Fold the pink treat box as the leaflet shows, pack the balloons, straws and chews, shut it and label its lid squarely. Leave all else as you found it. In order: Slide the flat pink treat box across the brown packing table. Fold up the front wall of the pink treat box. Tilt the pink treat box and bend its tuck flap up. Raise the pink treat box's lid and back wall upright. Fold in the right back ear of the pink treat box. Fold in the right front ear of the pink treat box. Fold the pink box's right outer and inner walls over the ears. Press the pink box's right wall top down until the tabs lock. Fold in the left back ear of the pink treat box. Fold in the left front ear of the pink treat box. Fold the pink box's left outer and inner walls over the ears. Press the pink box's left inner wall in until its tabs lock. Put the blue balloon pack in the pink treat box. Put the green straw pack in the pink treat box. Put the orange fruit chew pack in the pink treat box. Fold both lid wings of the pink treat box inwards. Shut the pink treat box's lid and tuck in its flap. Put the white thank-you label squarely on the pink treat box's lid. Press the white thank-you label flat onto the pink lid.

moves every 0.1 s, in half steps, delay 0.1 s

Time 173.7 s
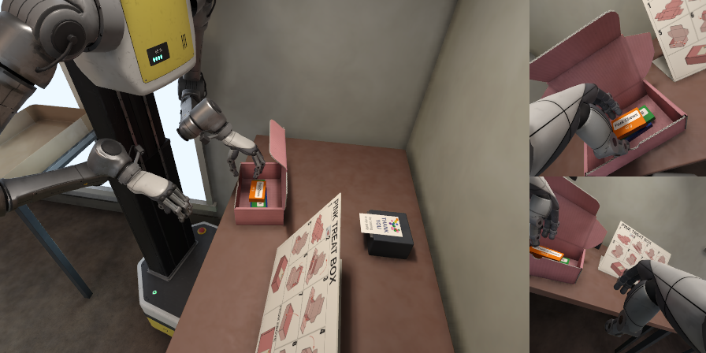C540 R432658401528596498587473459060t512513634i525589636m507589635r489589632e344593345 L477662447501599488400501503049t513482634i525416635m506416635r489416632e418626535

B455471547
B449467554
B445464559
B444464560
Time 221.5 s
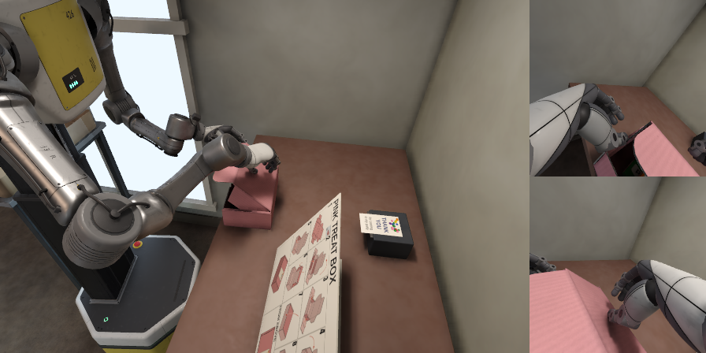C540 R493652442503593537586479547025t515530634i525571635m506571635r488571632e428599335 L474659481573551454450493414023t515469634i525429636m507430635r489429631e352640531

L480532546528526508500
L471514531529526509500
L460494513529524509500e504470566
Rt500501500 L453478500530524507500e506472560
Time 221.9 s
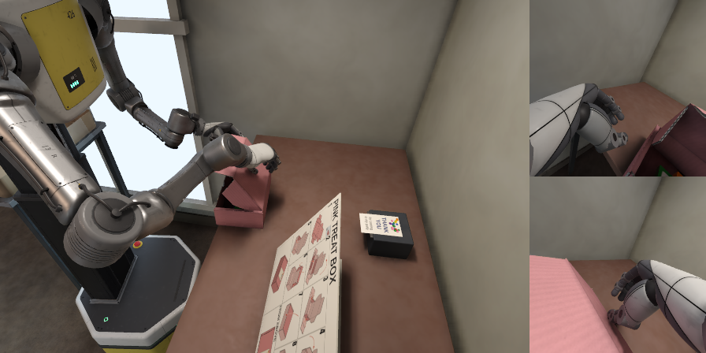C540 R494653442502593537586479547025t515530634i525571635m506571635r488571632e428599335 L469665489561564453435506424023t515469634i525429636m507430635r489429631e352634546

L448464487528526508500e507474551
L446456480528526508500e509478542
L444452473529526509500e516482534
L446452468529526509500e523488522
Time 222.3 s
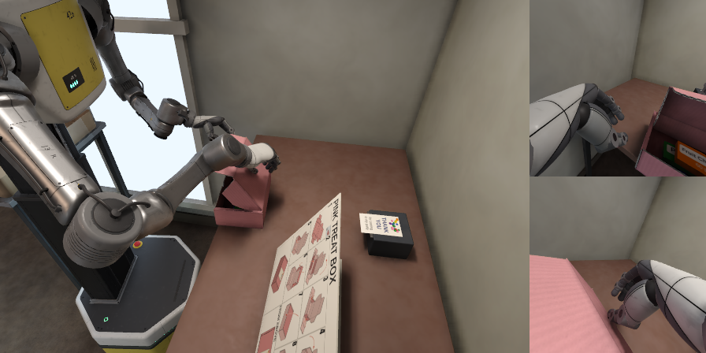C540 R494653442502593537586479547024t515531634i525571635m506571635r488571632e428600335 L458658487549576458423516439023t515469634i525429636m507430635r489429631e353629555

L451456461528526510500e531496510
L455462457526526509500e540504500
L463472451526526509500e547512488
L470480446528526510500e555518476
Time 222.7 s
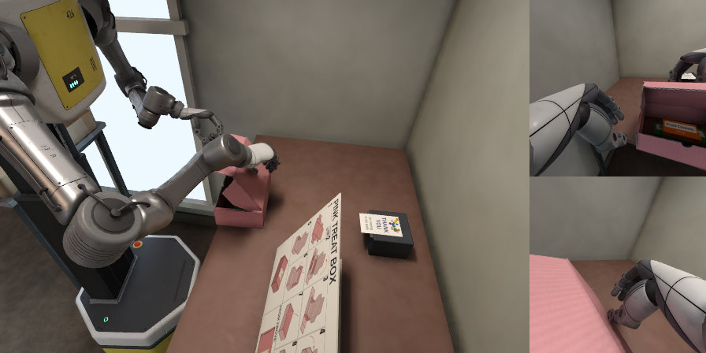C540 R494653442502593537586479547024t515531634i525571635m506571635r488571632e428600335 L448651479537587467412521458023t515469634i525429636m507430635r489429631e359630556

R494500500 L477490441527528512500e561520465
R490504499500502500500 L482500438525528511500e566522459
R487504500 L492508433525528511500e570524452
R486504501500502500500 L497514429524528512500e575522443
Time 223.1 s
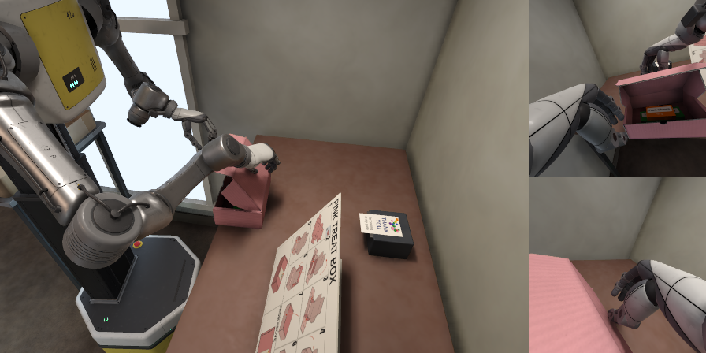C540 R493653442503593537586479547024t515531634i525571635m506571635r488571632e427601335 L443650468525594478404520480023t515469634i525429636m507430635r489429631e372634548

R487504500500502500500 L500522426524528512500e573518439
R487504500500504500500 L502524426524528512500e571514437
R492502501 L501522430522526511500e566508438
L500520438519524511500e558506444
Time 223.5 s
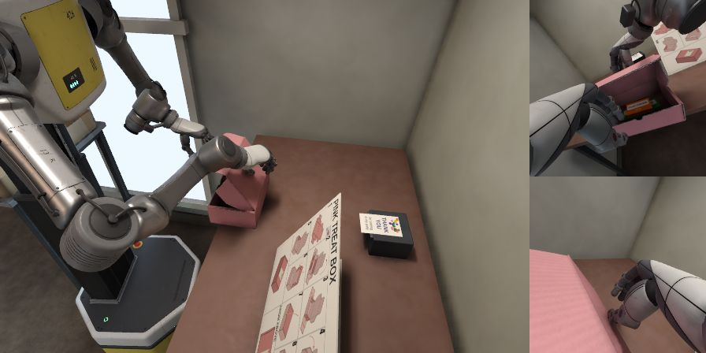C540 R490654442503593537587479545024t515531634i525571635m506571635r488571632e425603335 L444655453513599492401513502023t515469634i525429636m507430635r489429631e386638535

L501514459514516509500e539502460
L500506479507508504500
L498500493502504501500
hold
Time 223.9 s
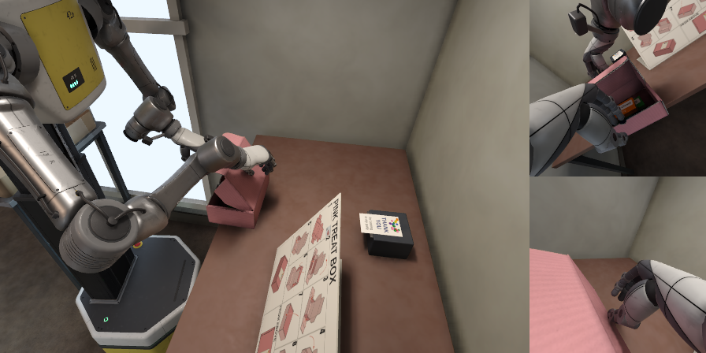C540 R490654442503593537587479545024t515531634i525571635m506571635r488571632e425603335 L444658446508600500401508513023t515469634i525429636m507430635r489429631e391638529

hold
hold
hold
hold
L493516505497500485500t501497500i500504500m500503500r500503500
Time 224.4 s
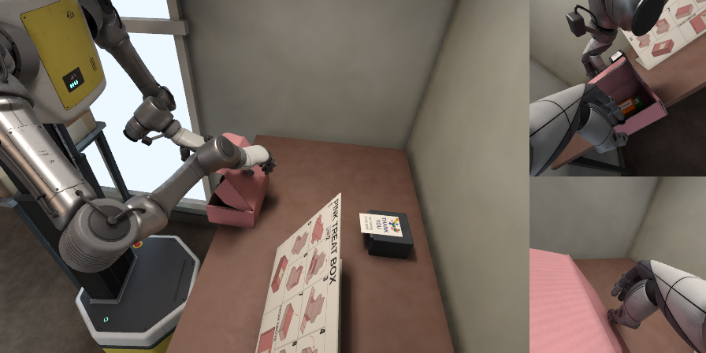C540 R490654442503593537587479545024t515531634i525571635m506571635r488571632e425603335 L444658446508600499401508513023t515469634i525429636m507430635r489429631e391638530

L489532509493502468500t501495500i500506500m500505500r500505500
L485540511492502459500e460494553
L485540511492502459500i500503499m500501499e467492548
L485542511492504459500t501492498i499505498m500502499e471492541
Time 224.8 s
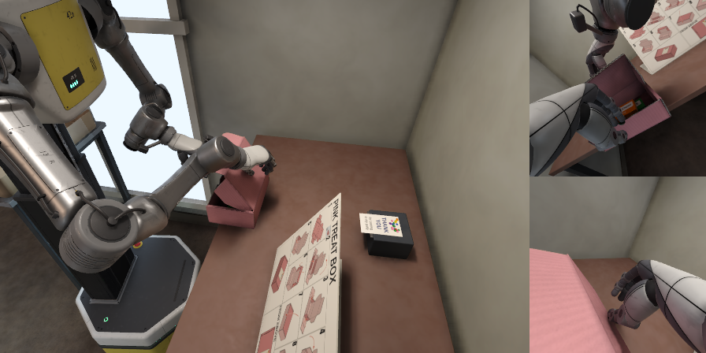C540 R490654442503593537587479545024t515531634i525571635m506571635r488571632e425603335 L443664447529596495405529513014t516465634i525435636m507434635r489434631e384637538

L487544510492504459500t500501500i501500500m500499500e473492535
L488542511492504459500t500498499i500501500m500501500e481492526
L488542511491504461500t500495498i500503499m500502499e490494515
L492542509493504462500t500492497i499505498m500503499e500498506
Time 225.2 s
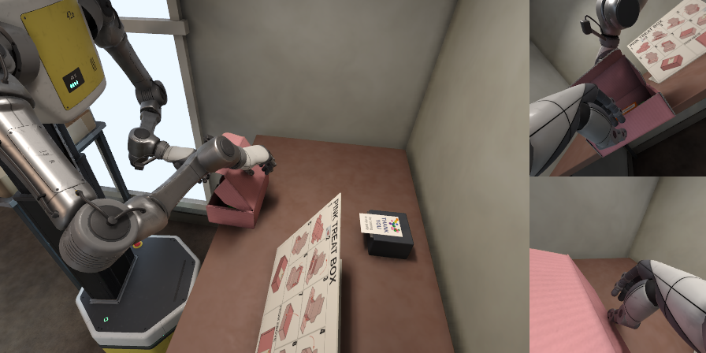C540 R490654442503593537587479545024t515531634i525571635m506571635r488571632e425603335 L442672449555583490418555514010t517462633i525437635m507435635r489434631e379636543

L496542507491504461500t500494499i499503499e508502494
L503538503491504461500t499498500e517504483
L511538499493504462500t499500500e525506471
L524534497493502462500t498509503i501494502m500498502
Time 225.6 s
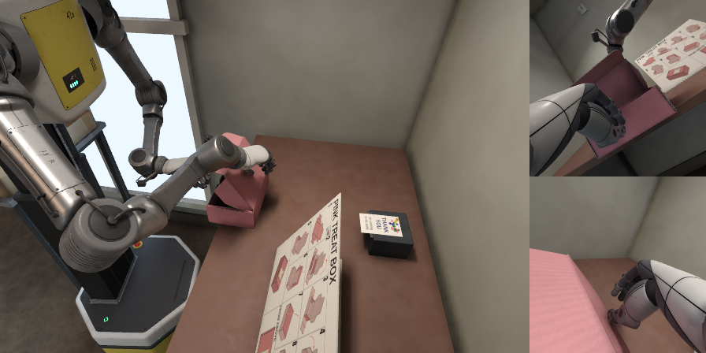C540 R490654442503593537587479545024t515531634i525571635m506571635r488571632e425603335 L442680450575564484437577512000t518456632i524441634m507437634r489434631e382636540

L528530495493502465500
L519518496495502478500m500498501
hold
hold
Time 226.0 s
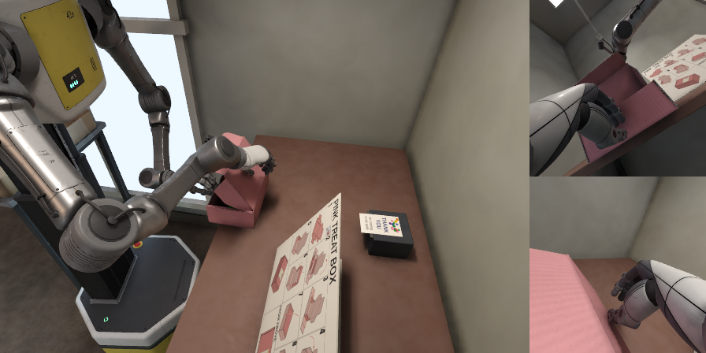C540 R490654442503593537587479545024t515531634i525571635m506571635r488571632e425603335 L448684449587546481455589510012t516464634i525435635m507435635r489434631e386638533

hold
L497500500500500500500
L500500500
L510500498
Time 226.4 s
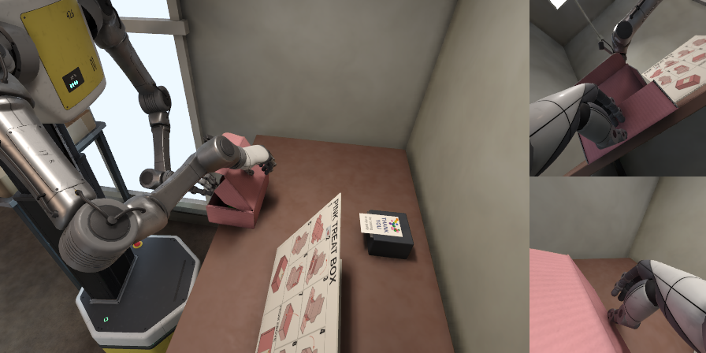C540 R490654442503593537587479545024t515531634i525571635m506571635r488571632e425603335 L447684449586547481454588510013t516464635i525435635m507435635r489434631e386638533

R500498500t500498500i500501500m500502500r500502500 L521500494
R511502499501504511500i500502500 L525500492502498501500
R524506499501508524500 L525498492
R533508499500510531500t499496500i500503500m500503500r500503500 L525498492500496500500
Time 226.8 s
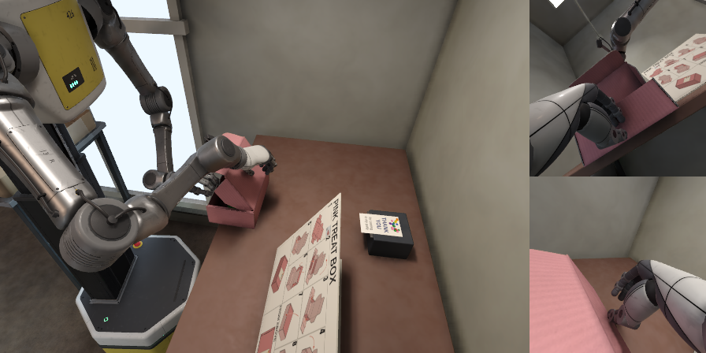C540 R492655442499593537589484543026t515530634i525572635m506573635r488573632e429600336 L452685448586547482454588510013t516464635i525435635m507435635r489434631e388638532

R533508499498512533500i500501500m500501500r500501500 L526498494
R531508497497512531500t499492500i500504500m500504500r500504500 L524498494500496500500
R530508499498512530500t499494501i500501500m500501500r500501500 L524498494
R530510499498510530500t498491501i500504500m500504500r500504500 L522498492500498500500i501498500
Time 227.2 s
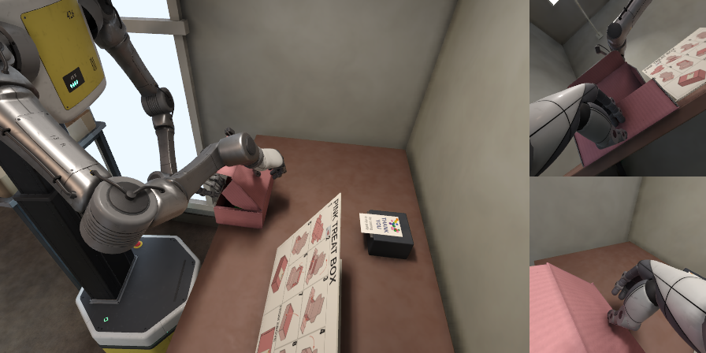C540 R498657442481591537593505536032t515527634i525576635m506576635r488576632e439591341 L457684446587547484454588509012t516464635i525436635m507435635r489434631e390638529

R529512496498510530500i500502500m500501500r500502500 L522498492500498500500
R528512495498512530500t498490500i500505500m500505500r500505500 L521500494500496500500
R524514497498512530500t499494500i500501500m500501500r500501500 L521500494i500498501
R520514498497512531500t499492500i500503500m500504500r500503500e533474544 L518498494500498500500i500498501
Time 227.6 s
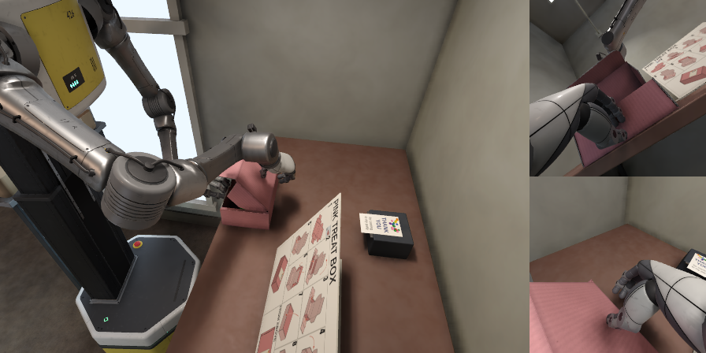C540 R504660441464585539592526528042t514521634i525580635m506579635r488580632e446584348 L462685445587547486454588508013t516464635i525436635m507435635r489434631e392639526

R517516499497512531500m500502500e531480547 L517498496500498500500
R515518497497514531500t498490500i500505500m500505500r500505500 L514498496i500497501
R514518496498514530500t499493500i500502500m500501500r500502500 L514498496500498500500
R514518496497512529500t499491500i500504500m500504500r500504500 L514498496
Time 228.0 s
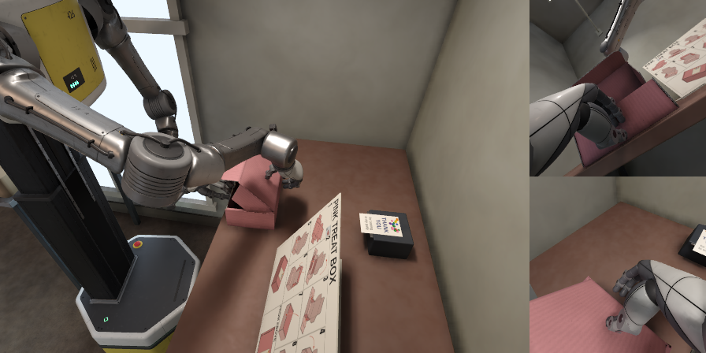C540 R508663440449575541586547520051t513516634i525583636m507583636r488584632e451582357 L465684444587547487454588507012t516464635i525436635m507435635r489434631e393639524

R514518496497512529500i500502500m500502500r500502500 L515500497500498500500i501496502
R511520496495512530500t499491499i500505500m500505500r500505500 L517500496500498500500
R508520496497512529500t498490499i500505500m500505500r500505500 L514498496500498500500i501495501
R503514500497508519500 L508498496
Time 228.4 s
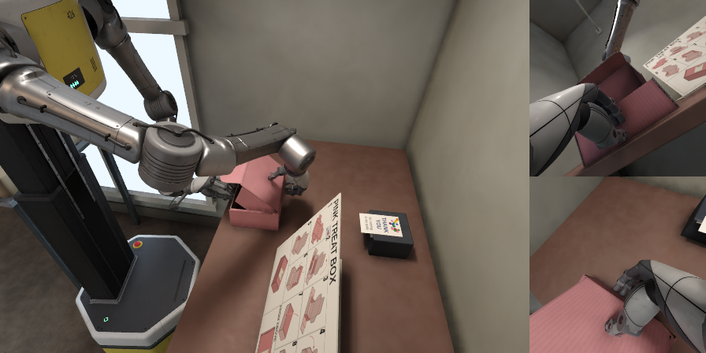C540 R511666440437564545575565512061t512510633i525587636m507587636r488588632e454584370 L468684443587547488454588507013t516464635i525436636m507435635r489434631e395639522

L504498498
R496500499t500498500
Rt500499500
R494500498500500497500t500501501 Li500495502
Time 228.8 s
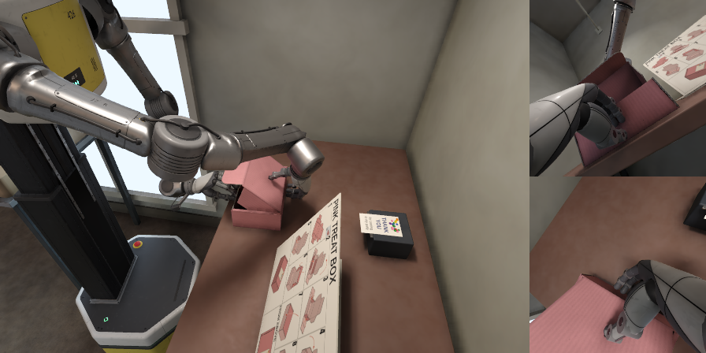C540 R511667440435560546571570510069t511505633i525590635m507590636r488591632e454584372 L469684443587547488453588506013t516464635i525436635m507435635r489434631e395639522

R492502501498500490500t500502501
R486502501497500482500t500503501
R484502500497502479500 Li501494501
R484504500498502480500t501503500e493494462
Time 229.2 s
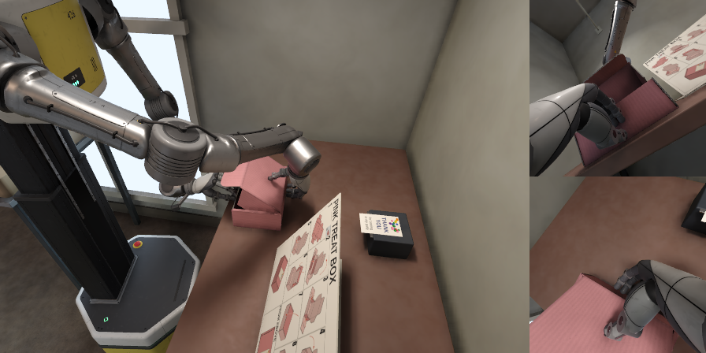C540 R510668440439565545576564509066t512508634i525590635m507590636r488591632e453583365 L469685443587547488453588506013t516464635i524435636m507435635r489434631e395639522

R487504500497500482500t500503500
R489504501497500482500
R490504502498500480500t500503500 Li501496501
R489506501500500482500
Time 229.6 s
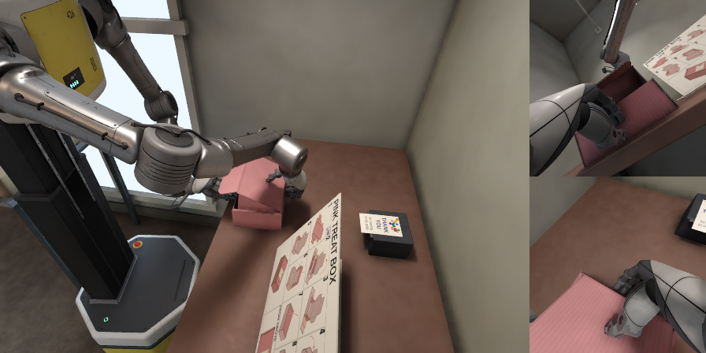C540 R509668440448573544583555507065t512509634i525590635m507590636r488591632e452582360 L469684443587547488453588506014t516464635i525434636m507435635r489434631e395639522

R490504502500500487500 Li501497501
R494502500500500497500
R500502500501500511500t500503500 Li500498501
R506500500503500524500 Li500499500
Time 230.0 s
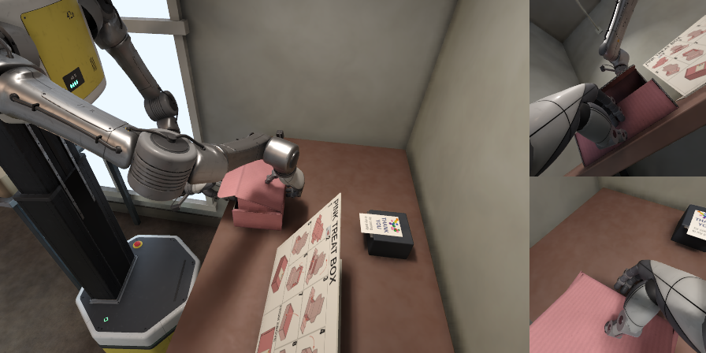C540 R509669440451576544586551507063t512511634i525590635m507590636r488591632e452582359 L469684443588547488454588506014t516464635i525433636m507435635r489434631e395639522

R508496499505500528500
R508494499505500528500t500502499 Li500501500
R508494499504500527500
R508494499503500524500 Li500502500
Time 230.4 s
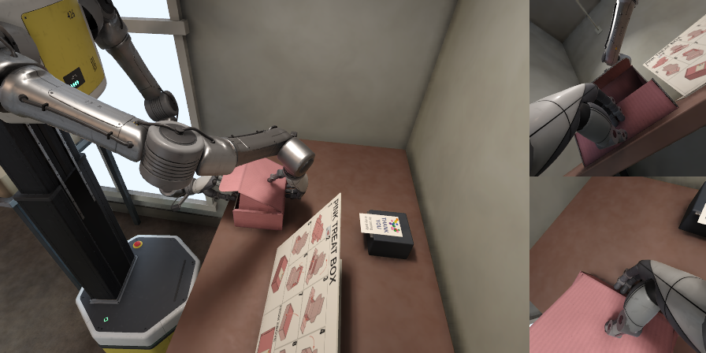C540 R510668440437563546574567509062t512512634i525590635m507590636r488591632e454583370 L469684443587547488453588506014t516464635i525433636m507435635r489434631e395639522

R503494500503500515500t500501500
hold
Li500501499
Rt500500501
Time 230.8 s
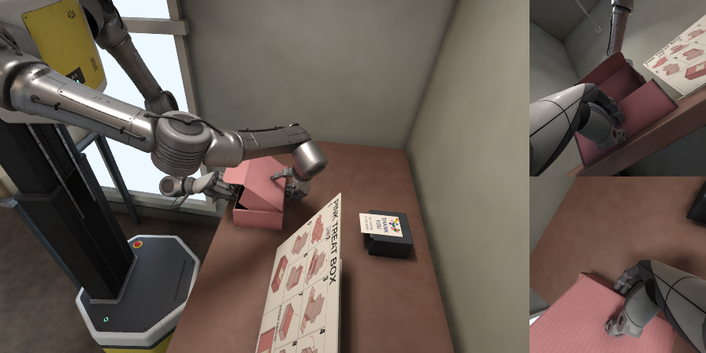C540 R511667440431555547567574510061t512513633i525590635m507590636r488591632e455584376 L469684443587547488453588506013t516464635i525434636m507435635r489434631e395639522

R497498500t500499501
hold
Rt500499500 L497498500
L474488506500500506500
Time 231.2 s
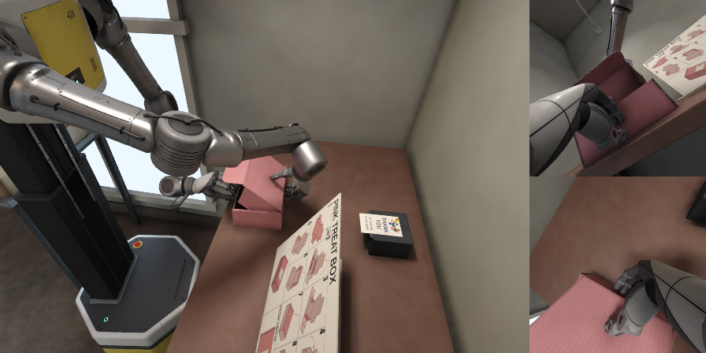C540 R511667440432556547567574510062t512512634i525590635m507590636r488591632e455584377 L469684443587547488453588506013t516464635i525435635m507435635r489434631e395639522

L446474512503500515500i500499500m500499500r499499500
L443464515503500524500t499504500i500495500m500496500r499496500e468496557
L461458512505500531500t499505500i500494500m500495500r500495500
L478456510504500535500
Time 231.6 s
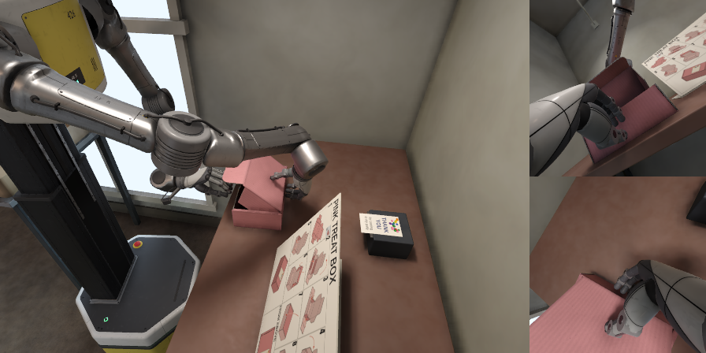C540 R511667440432556547567574510063t512511634i525590635m507590636r488591632e455584376 L460680445581558489442581508018t516467635i525432635m507432635r488432631e388638532

L485456508506500536500
L485456508506500536500
L485456506506500534500e490496518
L486456507506500534500
